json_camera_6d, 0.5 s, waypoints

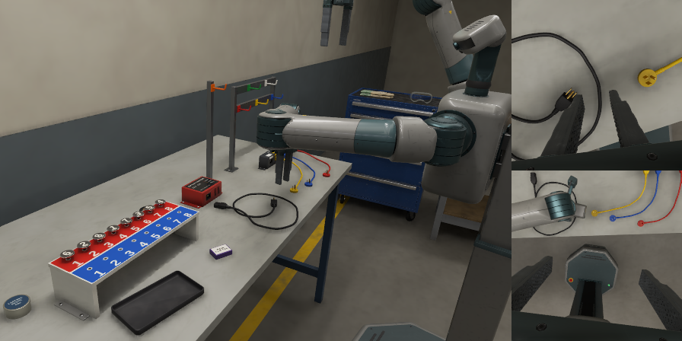R 271 -443 1338, -5 93 37, 61 -26 74, 128. L 102 34 1486, -6 93 37, 65 -24 72, 38. Camera 662, 5 -93 -37
{"right": {"position": [0.271, -0.443, 1.338], "rotation": [-0.788, -0.265, 0.556, 0.614, -0.264, 0.744], "gripper": 0.128}, "left": {"position": [0.102, 0.034, 1.486], "rotation": [-0.755, -0.286, 0.590, 0.653, -0.243, 0.717], "gripper": 0.038}}

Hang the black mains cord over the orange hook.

{"right": {"position": [0.270, -0.443, 1.338], "rotation": [-0.788, -0.266, 0.556, 0.614, -0.264, 0.744], "gripper": 0.128}, "left": {"position": [0.100, 0.098, 1.515], "rotation": [-0.790, -0.261, 0.554, 0.611, -0.262, 0.747], "gripper": 0.038}}
